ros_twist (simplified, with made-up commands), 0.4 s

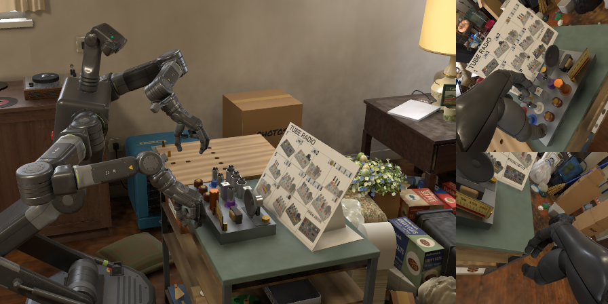R 365 -504 131, 5 -4 -100, 97 -25 5, 18, tips 15 30 124, 23 63 125, 6 63 126, -10 40 66, -22 39 59. L 397 -189 233, 2 0 -100, -94 34 -2, 60, tips 15 -9 124, 24 -84 125, 7 -84 125, -10 -40 66, -21 -39 59. Base. Camera 242 -2029 1006, 14 91 -39, 99 -15 1

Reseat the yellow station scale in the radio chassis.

right_twist: {linear: {x: 0.029, y: 0.039, z: 0.003}, angular: {x: 0.01, y: 0.02, z: 0.09}}
right_gripper: {position: 0.034}
right_thumb: {thumb_x: 0.000, thumb_y: -0.022, thumb_z: 0.000}
right_index: {index_x: -0.001, index_y: 0.024, index_z: 0.000}
right_middle: {middle_x: 0.000, middle_y: 0.024, middle_z: 0.000}
right_ring: {ring_x: 0.000, ring_y: 0.000, ring_z: 0.000}
right_little: {little_x: 0.000, little_y: 0.000, little_z: 0.000}
left_twist: {linear: {x: -0.001, y: 0.000, z: 0.000}, angular: {x: 0.00, y: 0.00, z: 0.00}}
left_gripper: {position: 0.060}
left_thumb: {thumb_x: 0.000, thumb_y: 0.000, thumb_z: 0.000}
left_index: {index_x: 0.000, index_y: 0.000, index_z: 0.000}
left_middle: {middle_x: 0.000, middle_y: 0.000, middle_z: 0.000}
left_ring: {ring_x: 0.000, ring_y: 0.000, ring_z: 0.000}
left_little: {little_x: 0.000, little_y: 0.000, little_z: 0.000}
cmd_vel: {linear: {x: 0.000, y: 0.000}, angular: {z: 0.000}}
